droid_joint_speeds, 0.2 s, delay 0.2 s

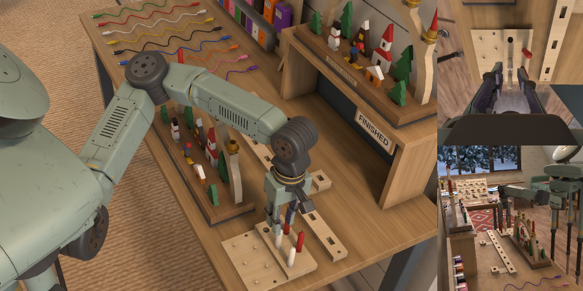R joints -25 109 81 113 69 91 23, 584 -245 124, 0 0 -100, 93 -38 0, 29. Torso joints 611. Base. Camera -19 -601 1004, 54 49 -69, 68 -74 1

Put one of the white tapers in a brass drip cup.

[0.02, -0.17, 0.29, 0.14, 0.28, -0.21, -0.07, 0.84, 0.000, 0.000, 0.000, 0.00]
